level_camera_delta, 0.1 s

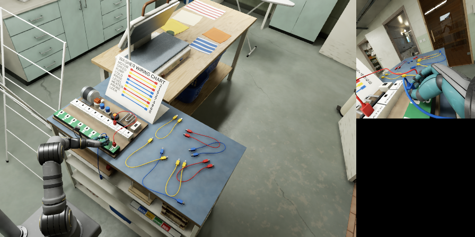R -268 1170 883, 52 36 77, 84 -5 -54, 12, tips 12 26 105, 18 50 106, 4 50 106. Base. Camera 2156, 9 73 68, 99 -12 0

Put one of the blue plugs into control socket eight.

R500505500500500500488t501516495i499490496m500494497 B500500500
